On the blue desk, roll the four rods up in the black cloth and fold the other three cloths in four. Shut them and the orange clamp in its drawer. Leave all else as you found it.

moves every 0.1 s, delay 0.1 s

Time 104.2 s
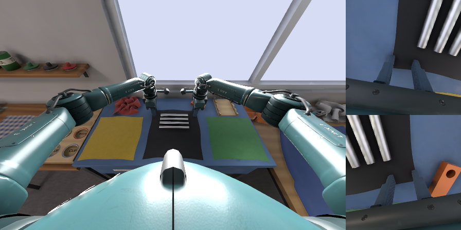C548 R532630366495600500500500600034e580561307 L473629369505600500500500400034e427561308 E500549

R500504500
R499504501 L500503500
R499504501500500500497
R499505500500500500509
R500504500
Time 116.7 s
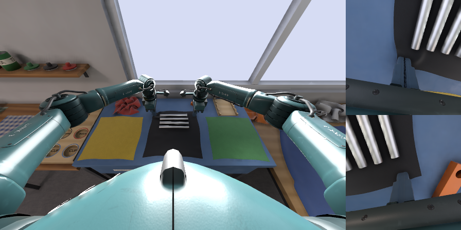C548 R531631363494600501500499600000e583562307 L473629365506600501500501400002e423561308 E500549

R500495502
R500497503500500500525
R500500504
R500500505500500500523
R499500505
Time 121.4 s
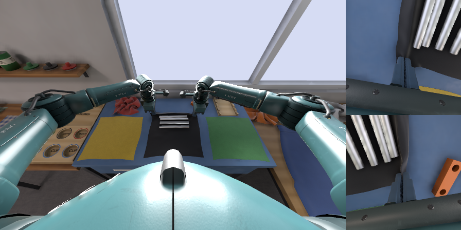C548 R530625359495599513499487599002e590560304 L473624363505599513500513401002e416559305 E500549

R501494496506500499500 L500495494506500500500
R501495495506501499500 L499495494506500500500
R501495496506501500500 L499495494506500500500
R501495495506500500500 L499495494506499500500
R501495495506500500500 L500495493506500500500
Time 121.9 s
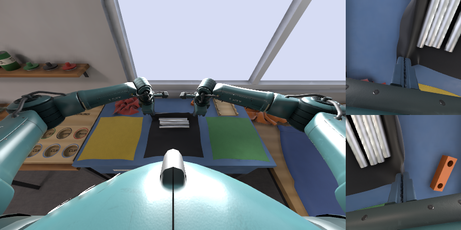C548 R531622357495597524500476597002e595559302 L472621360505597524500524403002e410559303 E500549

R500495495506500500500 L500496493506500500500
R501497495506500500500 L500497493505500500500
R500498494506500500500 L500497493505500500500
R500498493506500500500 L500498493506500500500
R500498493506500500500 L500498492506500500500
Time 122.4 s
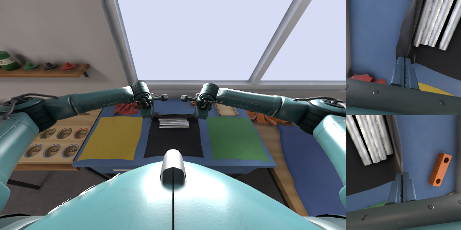C548 R531620354495594535500465594002e599559299 L472619356505594534501534406002e406558300 E500549

R500498493506500499500 L500498492506500500500
R500498493506500499500 L500498493506500500500
R500498493506500500500 L500498493506500500500
R500499494505500500500 L500498493506500500500
R500499496503500500500 L500499495
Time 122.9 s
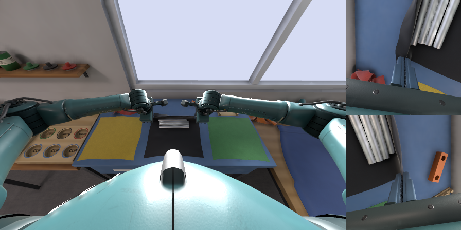C548 R531619350495589545500455590002e602559297 L472618353505590544501544410002e402559298 E500549

hold
hold
hold
hold
hold
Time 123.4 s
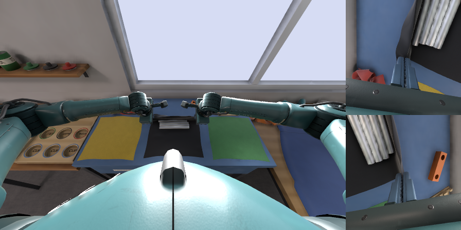C548 R531619350495589546500454589002e603560296 L472618352505589546500546411002e401560297 E500549

hold
hold
hold
hold
hold
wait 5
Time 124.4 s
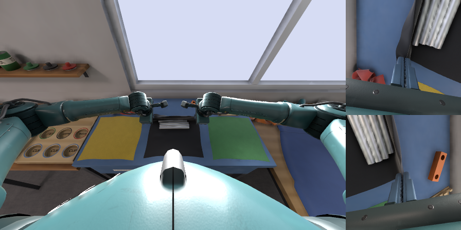C548 R531619350495589546500454589002e603560296 L472618352505589546500546411002e401560297 E500549

hold
hold
hold
hold
hold
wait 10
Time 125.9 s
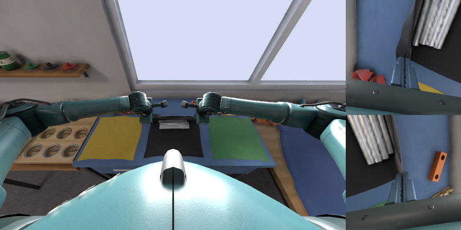C548 R531619350495589546500454589002e603560296 L472618352505589546500546411002e401560297 E500549

hold
hold
hold
hold
hold
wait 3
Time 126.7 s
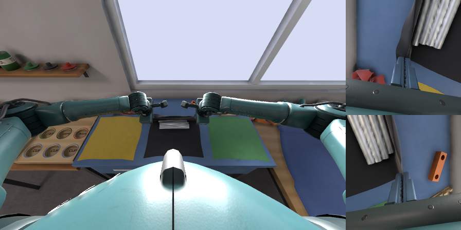C548 R531619350495589546500454589002e603560296 L472618352505589546500546411002e401560297 E500549

hold
hold
hold
hold
hold
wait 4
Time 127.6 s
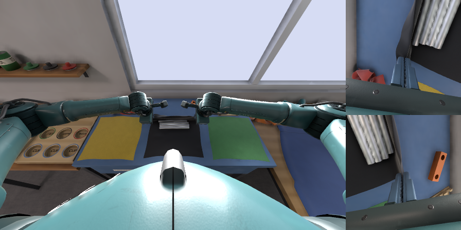C548 R531619350495589546500454589002e603560296 L472618352505589546500546411002e401560297 E500549

hold
hold
R500500497503500500500 L500500497502500500500
R500501495505500500500 L500500494505500500500
R500501494505500500500 L500501492505500500500
R500501494505500500500 L500501492505500500500
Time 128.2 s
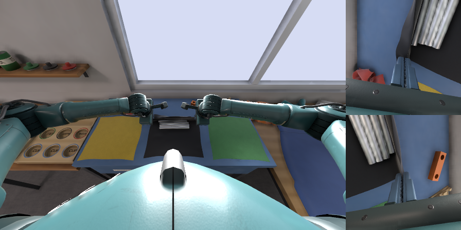C548 R531619349495587549500451587002e604560295 L472618351505587549500549413002e400560297 E500549

R500501493505500500500 L500501492505500500500
R500501493505499500500 L500501492505500500500
R500501494505500500500 L500501492505500500500
R500501494505500500500 L500501493505500500500
R500501493505500500500 L500501493505500500500
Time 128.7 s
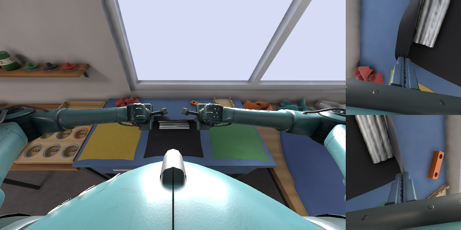C548 R531619346495582556500443582002e605562293 L472619347505583556500556417002e399562294 E500549

R500502493505500500500 L500502493505500499500
R500503493505500500500 L500502493505500500500
R500503493504500500500 L500502493504500500500
R500502494504500500500 L501503492504500500500
R500502494505500500500e500500499 L500503492504500500500e499502498
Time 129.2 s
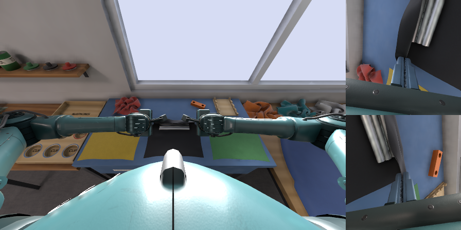C548 R531620342494577563500437577002e607565291 L472620343505577563500563422002e397565292 E500549

R498503493505500500500e498486508 L500503493505500500500e500496502
R497503493504500500500e492470519 L501502493505500500500e502489507
R491503492503499501500e480452532 L505502492504500499500e510472519
R496503492503499501500e468436537 L501503493503500500500e518451529
R502503493503500500500e457432534 L498504493503500500500e525445530
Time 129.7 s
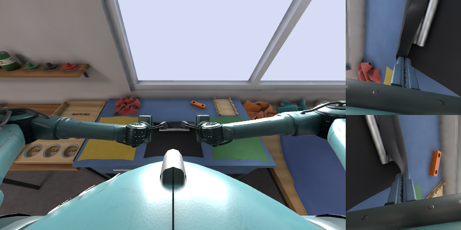C548 R529622338493572569500431572002e603555298 L473621339505572569500569428002e399560295 E500549

R506504494502501499500e450440527 L495504493e530449525
R505504494501502499500e454459518 L497505492501499500500e535457523
R503504494501502499500e464476511 L497505493501499501500e540462519
R501503495500501499500e478489506 L498505493501499501500e541470514
L498504493501499501500e539475511
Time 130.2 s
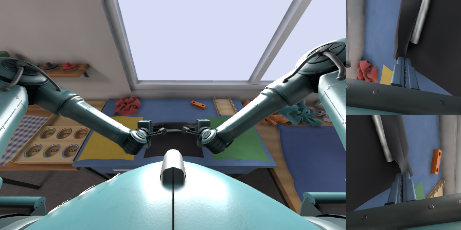C548 R531624335494569572500428569002e582529310 L473623335506569572501572431002e415536308 E500549

Le526485506
hold
hold
hold
L500500499
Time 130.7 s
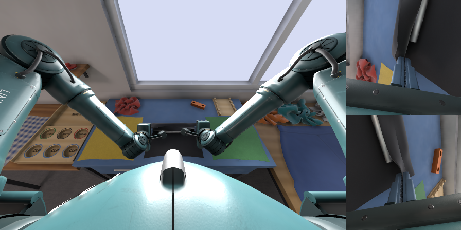C548 R531624335495569572500428569002e579528311 L473624333505568573501573432002e426529311 E500549

hold
hold
hold
hold
R500501498499500500500 L499500498499500500500
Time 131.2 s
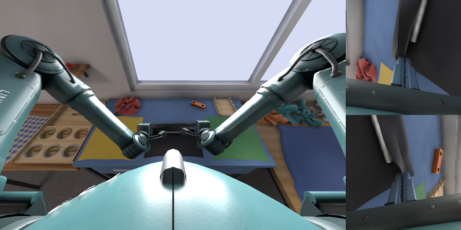C548 R531624335495569572500428569002e579528311 L473624333505568573500573432002e425529311 E500549

R500501495497500500500e508503498 L499501496497500500500e491502498
R500501493496500500500e511504497 L500501495496500500500e488502498
R501501493496500500500e511504497 L500500494496500500500e488503497
R501501494496500500500e510504497 L500500494496501500500e489502497
R500501494496500500500e510504497 L500501495496500500500e490501498
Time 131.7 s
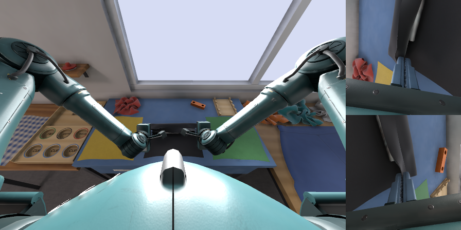C548 R531625332495573568500432573002e582529310 L472624331505572569500569428002e422530310 E500549

R500501493496500501500e509504497 L500501495496500500500e490503497
R501502493496500501500e509503497 L500500495496500500500e491502497
R500501493496500500500e509505497 L499500494496500500500e490501497
R500501494496500500500e509506497 L500500495496500500500e490504496
R500503494497500500500e508507497 L500502495496500500500e491507497
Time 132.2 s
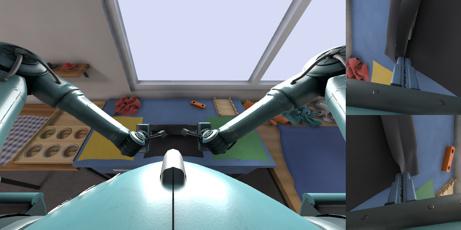C548 R531625328495578563500437578002e587531308 L472625328505577563500563423002e417531309 E500549

R500504495498500500500e508508498 L500503495497500500500e491508497
R500505495498500500500e506510498 L500504495498500500500e493508498
R500505495497500500500e507507497 L500504495498500500500e494507499
R500504495497500500500e506508497 L500504496498500500500e493508498
R501504495498500500500e506508497 L500504496497500500500e492509497
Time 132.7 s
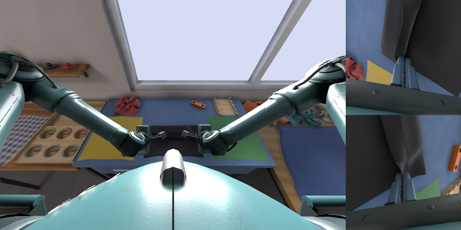C548 R531627326495581559500441581002e591535307 L472626326505580559500559420002e413535307 E500549

R500503497499500500500e504505498 Le496506498
L500501499
hold
hold
hold
R501499502500500500508e503502499 L500499501500500500510
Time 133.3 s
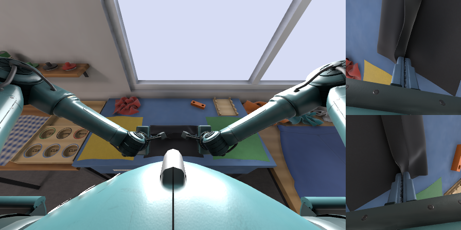C548 R531628325495582558500442582002e593537306 L472627325505582558500558418002e411537306 E500549

R501497504500500500519e506502497 L500498503500500500521e495502498
R500496505e507503496 L500497505e493505496
R499496505e506503497 L500497504e492506496
R500498503e504502498 L500497503e497502498
R501499501e503500499 Le499500499
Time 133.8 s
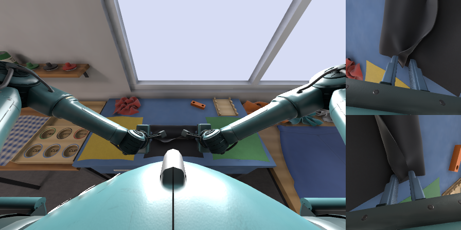C548 R531627326495582558500442582021e595539305 L472626326505582558500558418023e409539305 E500549

R500497498e503501498 L500496499e498501499
R499493496e505502497 L500493496e493502497
R499491495 L499491495
R499491495 L500491495
R500491496 L500491496
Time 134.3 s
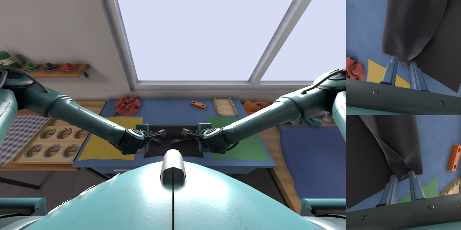C548 R531625325495582557500442582021e597539304 L472624325505582558500558418023e406539304 E500549

R501491496499500500510 L497491495499500500504
R504490498494500499500e501496499 L487488496494500501500e479492488
R507488500488501498517e509478494 L476484498489499502507e467485479
R509487501485501499500e509472492 L469483498485499502500e464481473
R510486501485500499510e510477491 L469482498485499502505e465484470
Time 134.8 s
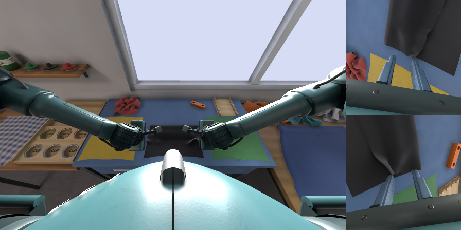C548 R532619324496586551499449586040e599534302 L467617323504586551500551414031e399534299 E500549

R510487501484500498500e510483491 L470482498485499502500e471486472
R509487501484501498510e507484493 L469483498484499502504
R509487501485501498500 L469483498484499502500
R509488501486501499500 L471484497485499502500
R506492500491500500500 L482489498491500501500
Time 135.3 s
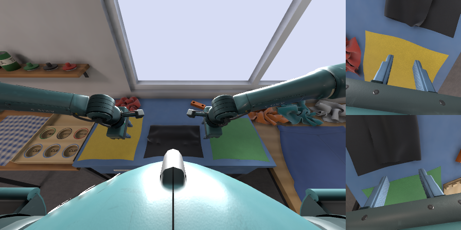C548 R537612324500597525499475597060e603524298 L451608322501597526500526403040e385526285 E500549

R502497500496500500500 L493496500496500501500
L499500500
hold
R500500500
hold
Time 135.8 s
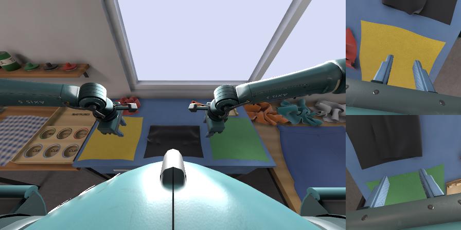C548 R539610324500599517500483599060e604523297 L446606322500599517500517401040e383525282 E500549

Re500500499 L500499500e499503498
R500499500e501502497 Le499506497
R500499500e502505496 Le498508496
Re503507496 Le498509496
Re503509495 Le498510496
Re503510494 Le499511495
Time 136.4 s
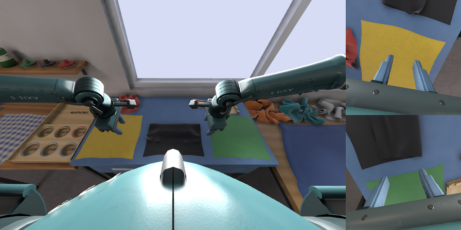C548 R539605325500598517499483598060e605520296 L446600322500598517500517402040e382523281 E500549

Re503511494 Le499513495
Re503511494 Le499513495
Re502511494 L500500501e499514495
Re502512494 Le499515495
Re502512494 Le499514495
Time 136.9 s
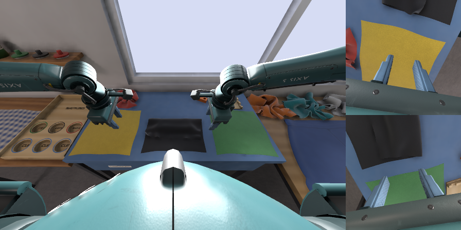C548 R539595325500599517500483599060e606515293 L446590322500598517500517402040e381519278 E500549

Re502512495 L500500500e500513496
R500500500e502510495 Le500512497
Re501509496 L500501500e500510497
Le500508498
R500501500
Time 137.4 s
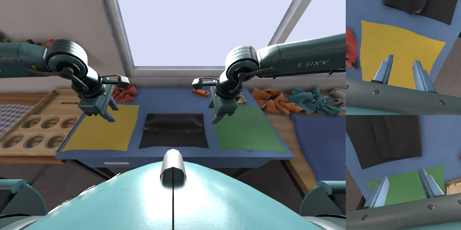C548 R539585324500599517500483599060e607510290 L446580322500599517500517401040e381516276 E500549

Re500503499 Le500503500
hold
hold
hold
hold
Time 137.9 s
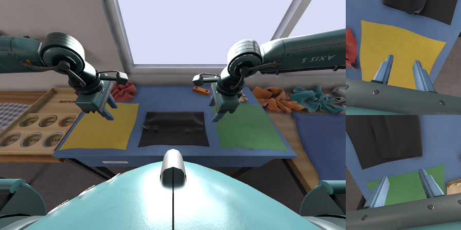C548 R539583324500599517500483599060e607510289 L446578322500599517500517401040e381515276 E500549

R487503502498500500489
R473505505495500500478
R465507506494500500500
R466507506494500500466
R467506506494500500500 L500500500
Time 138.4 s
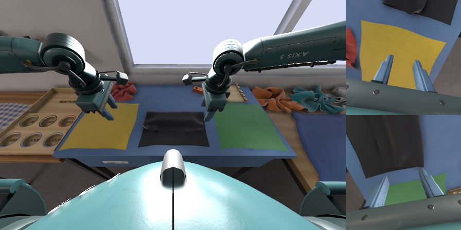C548 R530584326500599512500488599060e599510296 L446578322500599517500517401040e381515276 E500549

R467506506494500500460
R467506506494500501462
R468507506495500501465
R471510505497500500500e471505512
R475513503499500500474e474504509
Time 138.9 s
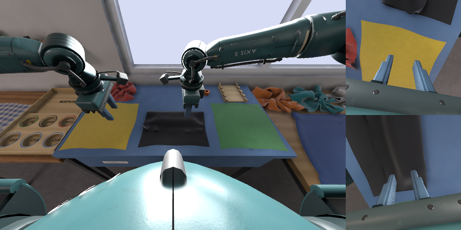C548 R513588329500600501500499600026e582513306 L446578322500599517500517401040e381515276 E500549

R478515502
R479515502
R486514502
R495513501
hold
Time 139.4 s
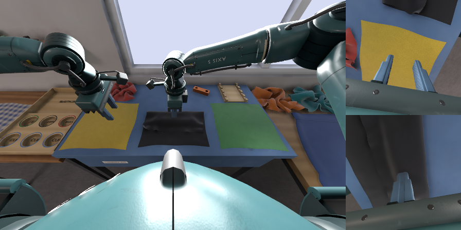C548 R502595330500600500500500600000e571517310 L446578322500599517500517401040e381515276 E500549

hold
R500500500
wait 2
R500501500
R500502500
R500503500
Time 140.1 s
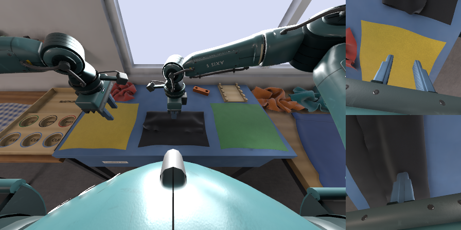C548 R502597330500600500500500600000e570518310 L446578322500599517500517401040e381515276 E500549

R500504500
R500504500
R500503500
R500503500
R500503500
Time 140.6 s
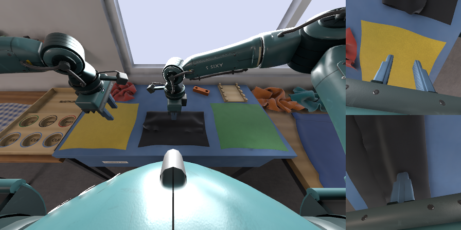C548 R502599330500600500500500600000e570519311 L446578322500599517500517401040e381515276 E500549

R500503500
R500503500
R500500500
hold
hold
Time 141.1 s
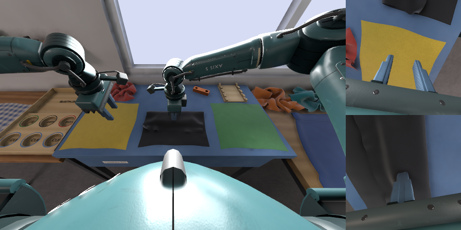C548 R502599330500600500500500600000e570519311 L446578322500598517500517402040e381515276 E500549

hold
hold
hold
R500501501
R500501503
R500501505
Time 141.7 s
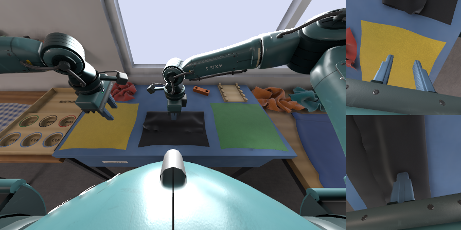C548 R502599331500600500500500600000e570519311 L446578322500599517500517401040e381515276 E500549

R500501507
R500501508
R500501509
R500501509
R500501509
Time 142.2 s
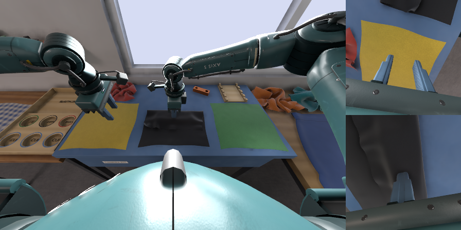C548 R502599335500600500500500600000e569520311 L446578322500598517500517402040e381515276 E500549

R500501508
R500501508
R500501509
R500501509
R500501508
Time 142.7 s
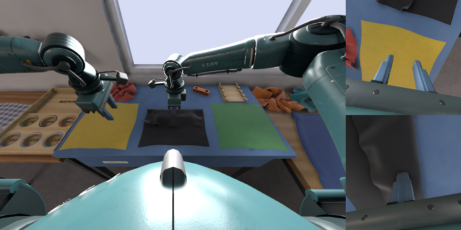C548 R502599339500600500500500600000e568521312 L446578322500598517500517401040e381515276 E500549

R500501508
hold
hold
hold
hold
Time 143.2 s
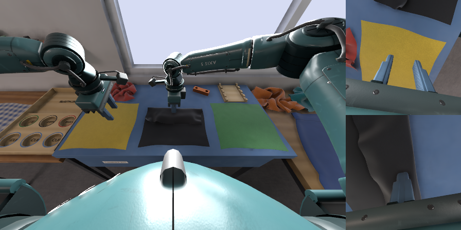C548 R501599341500600500500500600000e567522312 L446578322500599517500517401040e381515276 E500549

hold
R501492500500500500510
R501485500500500500525
R500487500
R500495499500500500528
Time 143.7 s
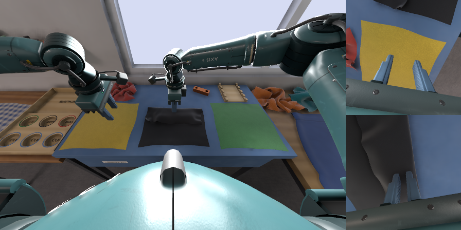C548 R502596341500600500500500600017e568521312 L446578322500599517500517401040e381515276 E500549

R500500498
R500500498500500500525
R500500498
R500501498500500500522
R500501498
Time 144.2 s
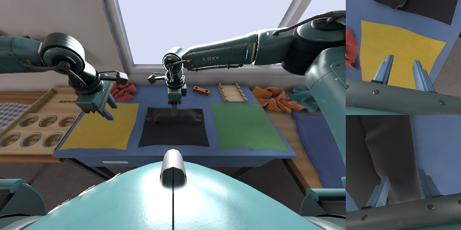C548 R502595340500600500500500600060e568520311 L446578322500599517500517401040e381515276 E500549

R500501498500500500521
R500500498
R500501498
R500505499
R500509500
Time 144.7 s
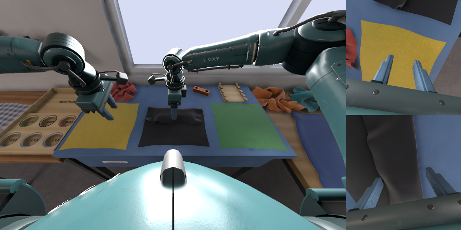C548 R502596339500600500500500600086e569520311 L446578322500599517500517401040e381515276 E500549

R500511500
R500511500
R500511500
R500510500
R500507500
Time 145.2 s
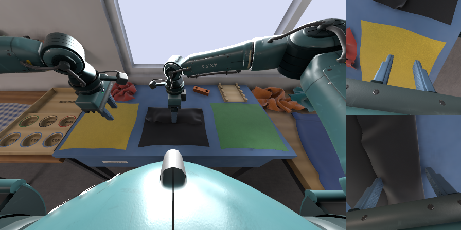C548 R502601339500600500500500600086e568523312 L446578322500599517500517401040e381515276 E500549

hold
hold
hold
hold
hold
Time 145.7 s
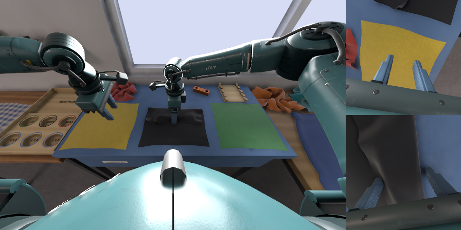C548 R502603339500600500500500600086e568524312 L446578322500599517500517401040e381515276 E500549

hold
hold
R500500500500500500496
hold
R500500500500500500496
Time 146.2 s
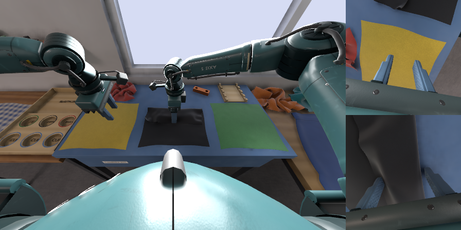C548 R502603339500600500500500600082e568523312 L446578322500599517500517401040e381515276 E500549

hold
R500500500500500500496
hold
R499500501500500500496
hold
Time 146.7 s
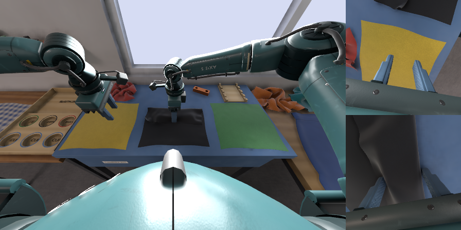C548 R502602339500600500500500600070e568523312 L446578322500599517500517401040e381515276 E500549

R499500500500500500496
R500500500
R500500500500500500496
hold
R500500500500500500496
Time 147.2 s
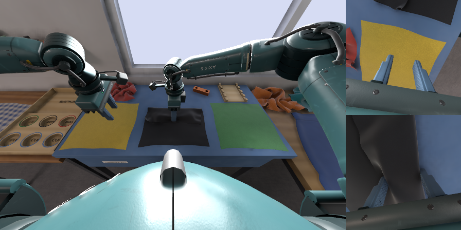C548 R501603340500600500500500600063e568524312 L446578322500599517500517401040e381515276 E500549

R500500501
R500500502500500500496
R500500503
R500500503
R500500503
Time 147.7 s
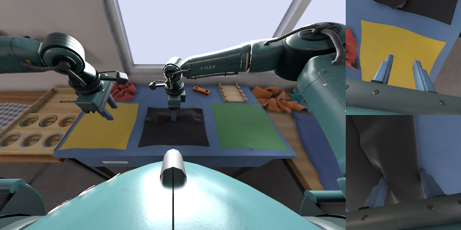C548 R501603340500600500500500600062e567524312 L446578322500599517500517401040e381515276 E500549

R500500502
R500500502
R500500502
R500500503
R500500503
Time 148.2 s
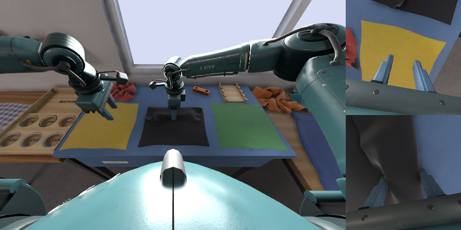C548 R501603342500600500500500600062e567524312 L446578322500599517500517401040e381515276 E500549

hold
hold
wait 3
R501499500503500500500
R501498500507500500500
R501498500509500500500
